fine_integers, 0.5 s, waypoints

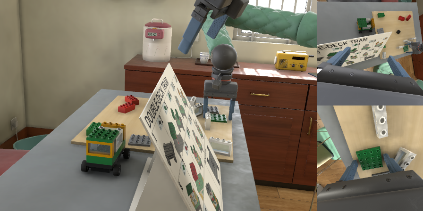R 569 -158 24, 0 0 -100, 96 -27 0, 77. L 789 306 349, 26 -43 -87, -67 -73 16, 110. Base. Camera 997 1032 440, -17 -94 -30, -99 16 5
56873,-15845,2361,24996,19000,-59,7680,78913,30552,34864,25919,-9454,5721,11000,0,0,0

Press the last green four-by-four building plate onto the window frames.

56880,-15796,2418,25092,18885,-30,4980,78925,30575,34840,25936,-9481,5740,11000,2,1,4
